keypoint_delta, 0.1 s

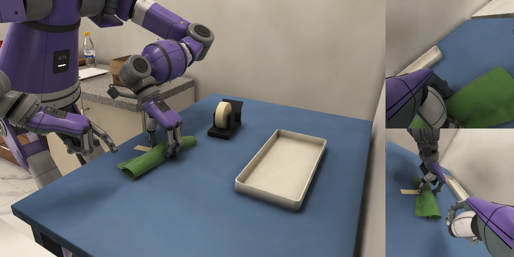R -229 318 536, 17 99 4, 96 -17 22, 0, tips 33 78 94, 29 109 121, 5 40 64, -10 38 59. L -75 378 689, 0 100 0, -82 0 57, 37, tips 15 -12 125, 24 -63 126, 6 -64 126, -10 -41 58. Base. Camera 396, 0 42 91, 100 0 0

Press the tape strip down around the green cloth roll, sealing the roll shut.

Rt500499501i500500501m500500500r500500500 L497501503512500492487500509t501487499i499507498m500505498r500500499 B500500500
